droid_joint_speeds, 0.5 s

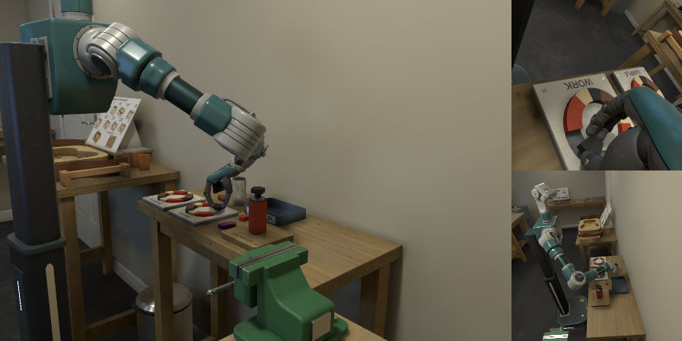R joints 40 48 -63 92 98 -74 -90, 403 -134 46, -2 3 -100, -50 87 4, 18, tips 15 29 124, 23 61 125, 7 62 126, -10 43 56, -22 42 51. Torso joints 876. Camera -436 -1062 432, 72 66 -22, 68 -74 1

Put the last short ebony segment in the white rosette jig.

[0.08, -0.15, -0.05, -0.24, 0.05, -0.24, -0.10, 0.98, 0.000, 0.000, 0.000, 0.000, 0.000, 0.000, 0.000, 0.000, 0.000, 0.000, 0.000, 0.000, 0.000, 0.000, 0.000, 0.000]
